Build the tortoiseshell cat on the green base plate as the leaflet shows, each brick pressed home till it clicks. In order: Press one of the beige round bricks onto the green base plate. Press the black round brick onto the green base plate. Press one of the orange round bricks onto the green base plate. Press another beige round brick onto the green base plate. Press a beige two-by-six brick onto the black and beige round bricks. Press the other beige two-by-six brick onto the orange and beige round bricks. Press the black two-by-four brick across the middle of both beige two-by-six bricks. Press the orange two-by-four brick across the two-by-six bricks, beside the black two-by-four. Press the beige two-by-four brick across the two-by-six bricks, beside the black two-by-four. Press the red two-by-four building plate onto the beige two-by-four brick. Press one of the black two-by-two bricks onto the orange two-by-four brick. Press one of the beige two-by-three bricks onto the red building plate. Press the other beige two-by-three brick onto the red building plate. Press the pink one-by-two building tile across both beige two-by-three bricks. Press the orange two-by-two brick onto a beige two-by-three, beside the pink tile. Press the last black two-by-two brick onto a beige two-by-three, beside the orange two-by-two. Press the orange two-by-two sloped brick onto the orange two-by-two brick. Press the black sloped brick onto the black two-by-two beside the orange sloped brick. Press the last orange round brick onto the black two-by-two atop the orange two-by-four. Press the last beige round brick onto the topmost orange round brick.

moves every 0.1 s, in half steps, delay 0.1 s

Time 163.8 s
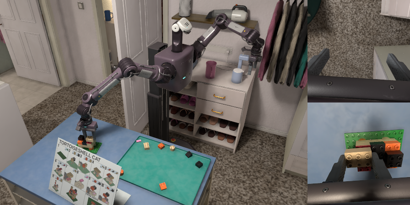C534 R393774557500600500403500522046e459668579 L675726671500600500559500581110e627651723

R498514499
R498512499
R499508498
R499508498
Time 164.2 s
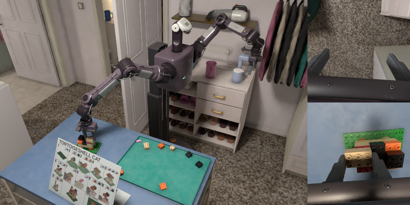C534 R393776557500600500403500524046e459669580 L675726671500600499559501581110e627651723

hold
R499506498502500501500
hold
hold
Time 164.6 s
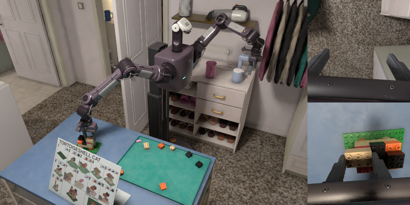C534 R393777557500600500403500524046e458670579 L675726671500600499559501581110e627651723

R501510496
R501516496
R501520496
R501522496
R501522496
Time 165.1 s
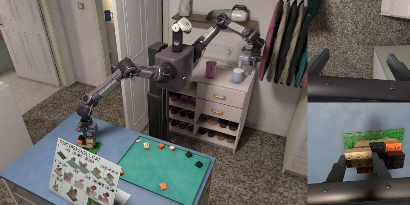C534 R393777557499600500403500524046e458670579 L675726671500600499559501581110e626651723

R501522498
R501524496
R501522496
R501514496
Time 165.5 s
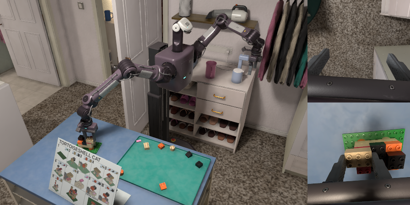C534 R393777557500600500403500524046e458671579 L675726671500600499559501581110e626651723

R501508496
R501506496
hold
hold
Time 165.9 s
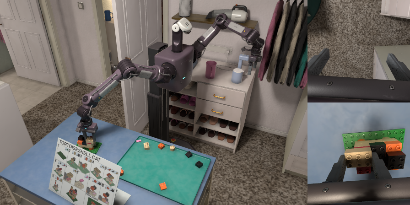C534 R393777557500600500403500524046e458670579 L675726671500600500559500581110e626651723

R501502496
hold
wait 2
R501502498500500500516
hold
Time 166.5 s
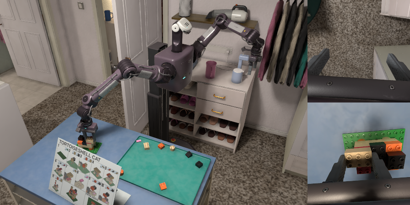C534 R393777557500600500403500524046e459670579 L675726671500600500559500581110e626651723

hold
hold
hold
hold
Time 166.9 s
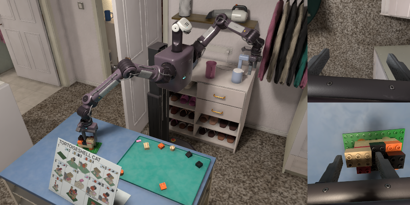C534 R393777557500600500403500524062e459670579 L675726671500600500559501581110e626651723

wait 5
R499504498
hold
hold
R501502498
R501494498e499480512 L503494497e494494529
R499480496e499466512 L503480497e494480529
R499470496e499456510 L503468497e495468532
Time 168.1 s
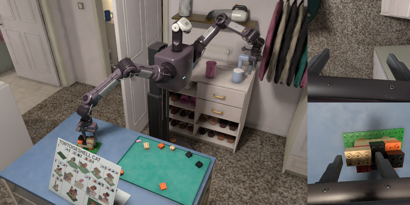C534 R393776557500600500403500524062e459669579 L675725671500600500559501581110e626651723

R501470498e497454510 L501466496e495466532
R501480498e499464510 L501478496e495476532
hold
hold
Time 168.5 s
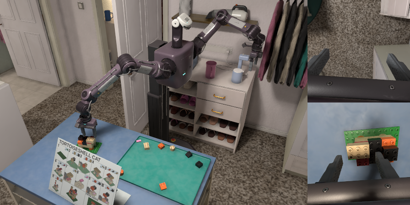C534 R393770558500600500403500524062e459662579 L675718671500600499559500581110e626644723

hold
L503500497
hold
R503502497500502500500
R518498497500506500500
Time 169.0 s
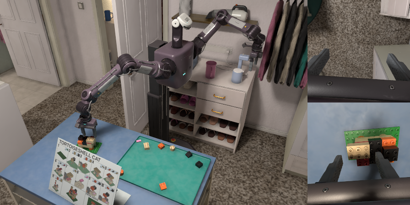C534 R393770557500600500403500524062e459662579 L675718671500600500559501581110e627644723

R537496496500512500500
R561500497500518500500
R580508498502526501500
R588512496502532501500
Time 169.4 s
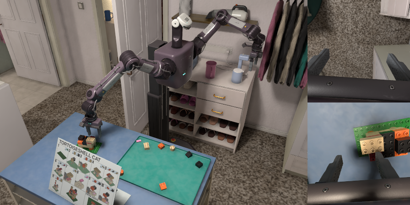C534 R403769557500600500406500535062e463657578 L675718671500600500559500581110e627644723

R593516495501534498500
R591518495501536498500
R587516496500536500500
R582516496500534500500
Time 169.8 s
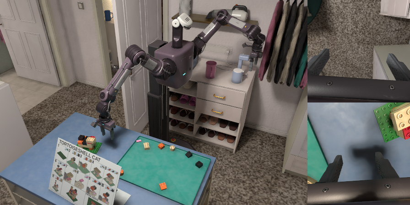C534 R426772557500600500421500562062e473647579 L675718671500600500559500581110e626644723

R582516496502534501500
R582516496502536499500
R582516496501536498500
R582518496500536500500
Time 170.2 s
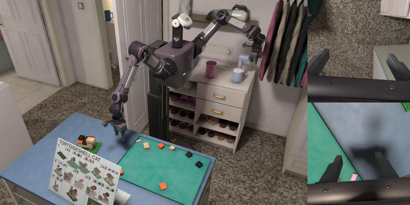C534 R442775557500600500439500579062e477644581 L675719671500600500559500581110e626644723

R584518497500536500500
R588518496500536500500
R591520495502534501500
R587522496502532501500
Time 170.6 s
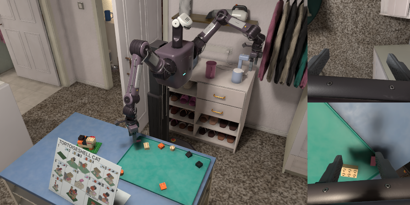C534 R464779557500600500466500594062e478642583 L675718671500600500559500581110e626644723

R578526497501528498500
R561528497501522498500
R545528496500514500500
R526528497500508500500
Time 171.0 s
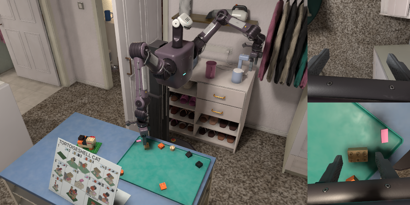C534 R478783557500600500481500598062e477644581 L675718671500600500559500581110e626644723

R511522497
R504512495
hold
hold
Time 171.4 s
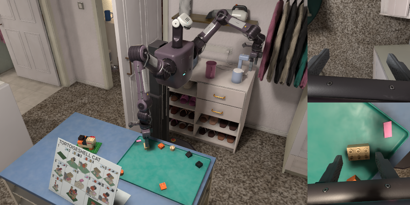C534 R480786557500600500484500599062e475647578 L675718671500600500559500581110e626644723

R503514497
R503526497
R501534496
R499534496e501510490
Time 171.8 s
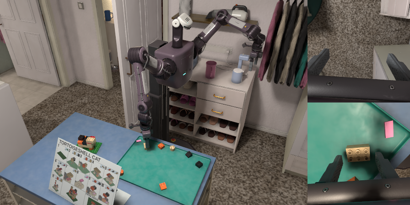C534 R480789557500600500484500599062e475649576 L675718671500600499559501581110e626644723

R499528496
R501520496
hold
hold
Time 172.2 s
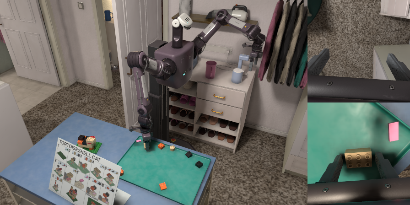C534 R480794557500600500484500599062e474654572 L675718671500600500559501581110e626644723

R499504496
hold
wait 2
R501504498502500501460
R501504498502500501460
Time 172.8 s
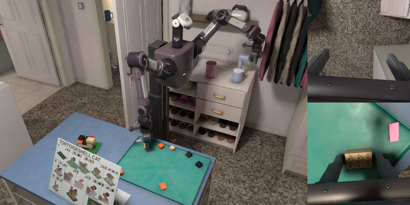C534 R480794557500600500484500599062e474654572 L675718671500600500559501581110e626644723

R501504496500500500460
hold
R501504496500500500460
R499504496500500500490
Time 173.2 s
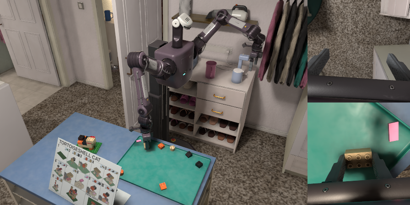C534 R480794557500600500484500599046e474654572 L675718671500600500559501581110e626644723

R492500498500496500490
R480494498499492502490
R458486501502488501500
R437480503502480501500
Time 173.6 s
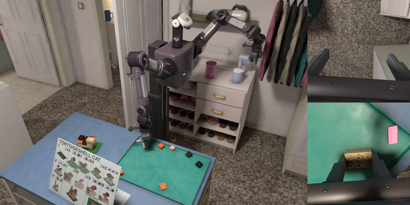C534 R477793557500600500480500598046e475651574 L675718671500600500559500581110e626644723

R422476503500472500500
R414472503500468500500
R412472504500466500500
R413474504500464500500
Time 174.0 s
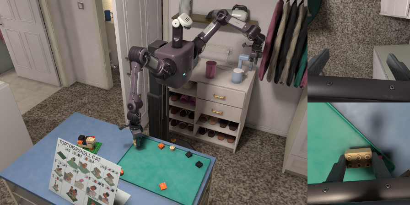C534 R462787558500600500462500593046e476648576 L675718671500600499559501581110e626644723

R416474503500464500500
R418476504502464501500
R420476504502464501500
R420476504500464500500
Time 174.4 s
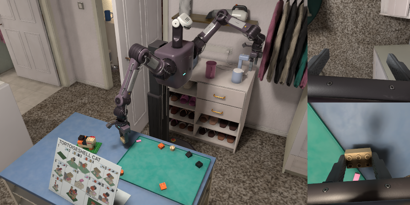C534 R443780560500600500438500579046e477647577 L675718671500600499559501581110e626644723

R420476504500464500500
R420476504499464502500
R416474503499464502500
R413474504500464500500
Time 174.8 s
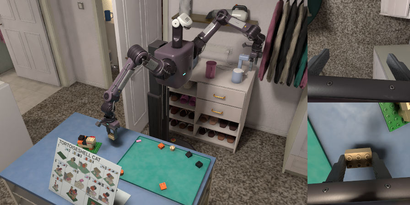C534 R423773562499600500417500556046e473649577 L675718671500600499559501581110e626644723

R412476504500466500500
R416480503500468500500
R424488503502474501500
R435498502502480501500
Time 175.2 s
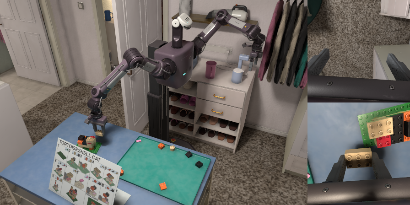C534 R404768564500600500405500532046e466655577 L675718671500600499559501581110e626644723

R454508500500486500500
R475516499499492502500
R490516497
hold
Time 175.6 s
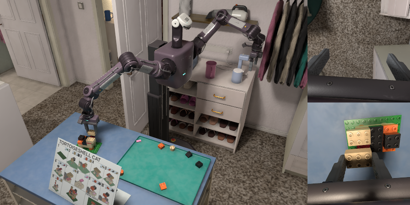C534 R395769564500600500403500524046e462659578 L675718671500600499559501581110e627644723

hold
hold
hold
R498506499501500498500
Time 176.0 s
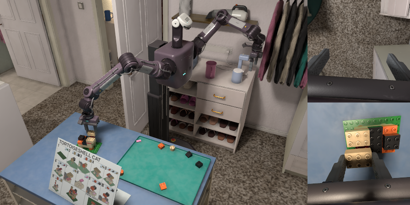C534 R395769564499600500403499524046e461660578 L675719671500600500559501581110e627644723

R498512501
R500520500501500498500
R501524498
R499526496
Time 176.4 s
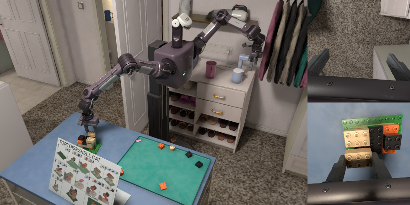C534 R395773565501600500403501524046e460662578 L675718671500600499559501581110e627644723

R500524494
R499518496
R499512498
R501510496
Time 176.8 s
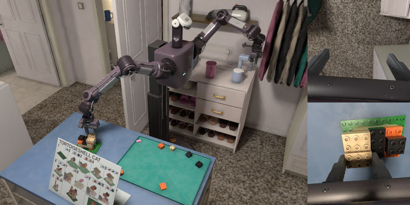C534 R395776565501600500403501524046e458664578 L675718671500600500559501581110e627644723

R501508496
hold
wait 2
R504506495
hold
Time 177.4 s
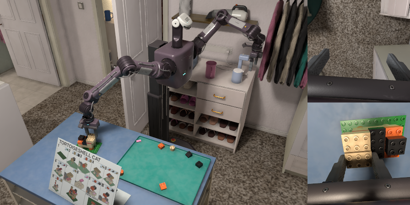C534 R395776565500600500403500524046e459664577 L675719671500600499559501581110e626644723

R503508497
R501510496
R501514496
R501518496
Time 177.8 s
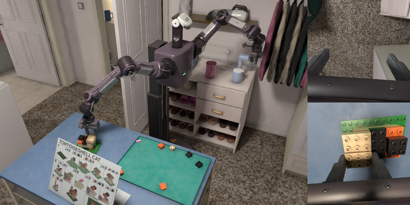C534 R395777565500600500403500524046e458665577 L675719671500600499559501581110e626644723

R501522496
R503524497
R503522497
hold
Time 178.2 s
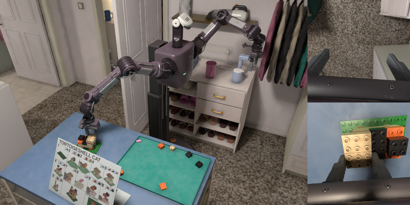C534 R395778565500600500403500524046e458665577 L675719671500600499559501581110e626644723

hold
R501514496
R501506496
R501504496
hold
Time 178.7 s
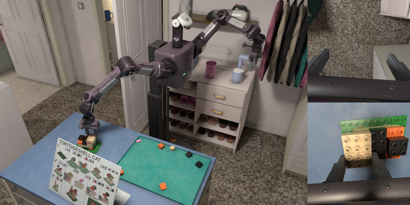C534 R395778565500600500403500524046e458665577 L675718671500600500559500581110e626644723

hold
hold
R501504498500500500514
hold
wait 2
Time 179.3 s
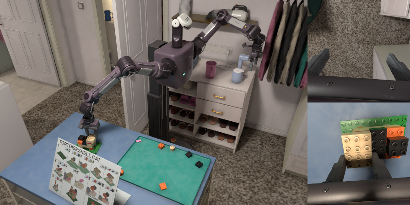C534 R395778565500600500403500524046e458665577 L675718671500600499559501581110e626644723

R501504496
hold
R501500496
R501488498
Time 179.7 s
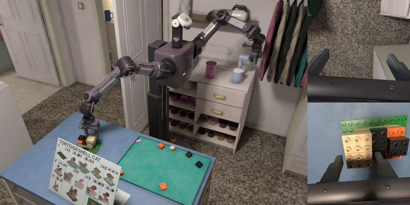C534 R395778565500600500403500524060e458665577 L675718671500600499559501581110e626644723

R501474498
R509468498500504500500
R521472498500510500500
R544484500501516498500
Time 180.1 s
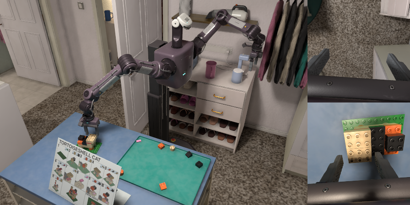C534 R396772565500600500403500525060e460661578 L675718671500600500559500581110e627644723

R566494502501522498500
R582504505502530501500
R588512504502534501500
R588518504500536500500
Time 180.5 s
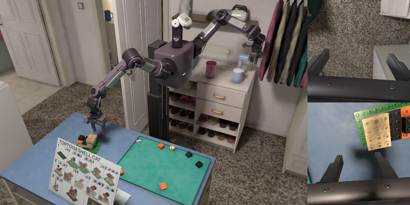C534 R409770566500600500409500542060e469652578 L675718671500600500559500581110e627644723

R586518506500536500500
R581518507500536500500
R580520504501536498500
R580520504502536499500
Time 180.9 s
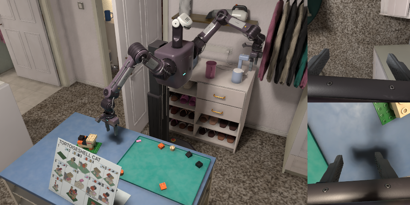C534 R431774568500600500426500568060e477644580 L675718671500600500559500581110e626644723

R582518505502538501500e527474516
R584518505500538500500
R586522504500536500500
R586524504501534498500
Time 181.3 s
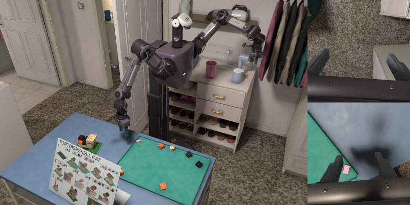C534 R447777570500600500446500584060e481641581 L675718671500600500559500581110e626644723

R582526505501532498500
R567530505502526501500
R553530503502518501500
R534528499500510500500
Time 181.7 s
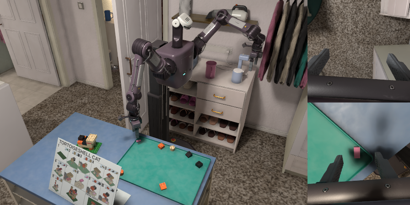C534 R465782571500600500468500595060e481641581 L675718671500600499559501581110e626644723

R517524499501506498500
R507514498
hold
hold
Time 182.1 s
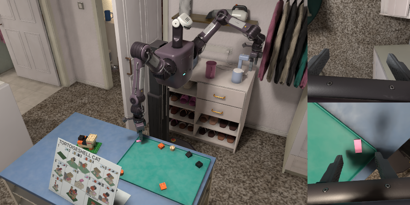C534 R470786572501600500473500596060e479644579 L675718671500600500559500581110e626644723

hold
R499508496499498502466
R499510496
R501510496
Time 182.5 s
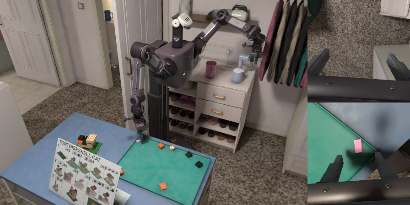C534 R470786572500600500473500596060e479644579 L675718671500600499559501581110e626644723

R501510496
R501512496
R501512496
R501510496
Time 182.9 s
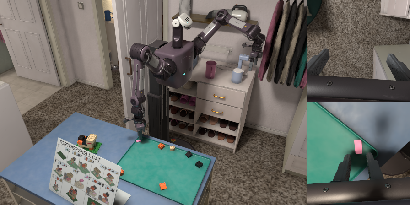C534 R470788572500600500472500596026e478646577 L675718671500600500559501581110e626644723

R501512496
R501522498
R499532498
R499532496
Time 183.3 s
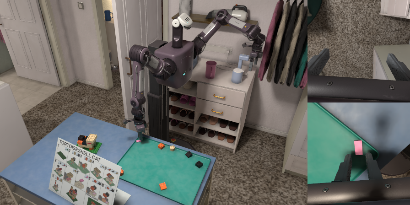C534 R470791572500600500472500596026e476649575 L675718671500600499559501581110e626644723

R501526496
R501518496
R501512498
hold
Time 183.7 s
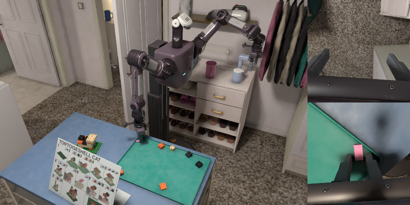C534 R470795571500600500472500596026e474652573 L675718671500600500559500581110e626644723

hold
hold
R499504496502500501474
hold
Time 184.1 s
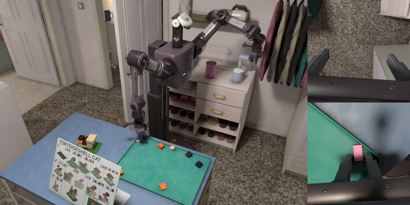C534 R470796572500600500472500596026e474653573 L675718671500600499559501581110e626644723

hold
hold
hold
hold
